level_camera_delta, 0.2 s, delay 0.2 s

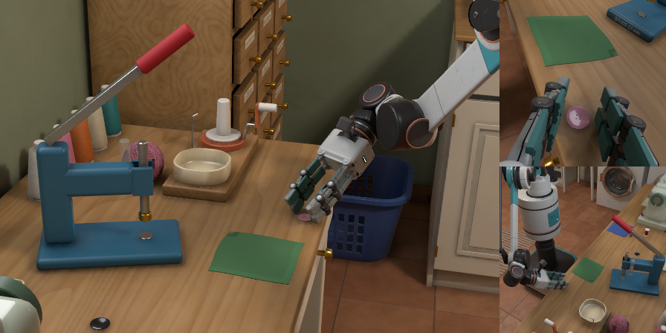R 121 702 1374, -59 56 -58, -70 0 72, 40. Camera 733, 1 42 91, 100 -2 0

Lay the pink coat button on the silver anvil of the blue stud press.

R500497500500500500486
